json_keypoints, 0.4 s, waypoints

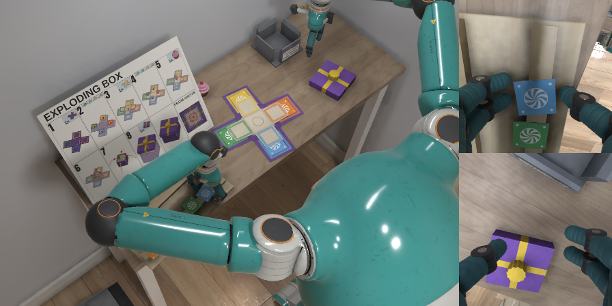R 600 -321 887, -1 -1 -100, 59 -80 0, 57, tips 0 -38 145, 12 37 146, -12 37 146. L 391 207 807, 3 1 -100, -96 -27 -3, 47, tips 0 33 145, 12 -32 147, -12 -31 147. Base. Camera -162 503 2021, 43 -29 -85, -56 -83 0
{"right": {"points": [601.8, -319.6, 1007.2, 577.2, -289.5, 887.3, 623.1, -351.6, 887.2], "thumb": [0.0, -37.7, 145.3], "index": [11.5, 36.7, 146.2], "middle": [-11.5, 36.5, 146.3]}, "left": {"points": [388.1, 205.8, 927.4, 358.7, 197.9, 806.5, 423.4, 216.2, 808.3], "thumb": [0.0, 32.6, 144.9], "index": [11.5, -32.1, 146.6], "middle": [-11.5, -31.5, 146.7]}, "base": [0.0, 0.0, 0.000]}

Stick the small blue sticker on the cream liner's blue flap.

{"right": {"points": [601.7, -319.3, 1007.6, 577.0, -289.0, 887.6, 623.2, -351.6, 887.5], "thumb": [0.0, -38.0, 145.4], "index": [11.5, 37.1, 146.2], "middle": [-11.5, 36.9, 146.3]}, "left": {"points": [386.2, 211.2, 929.7, 357.5, 201.0, 808.9, 420.8, 224.3, 810.7], "thumb": [0.0, 33.0, 144.8], "index": [11.5, -32.4, 146.6], "middle": [-11.5, -31.6, 146.7]}, "base": [-0.1, 0.0, 0.000]}
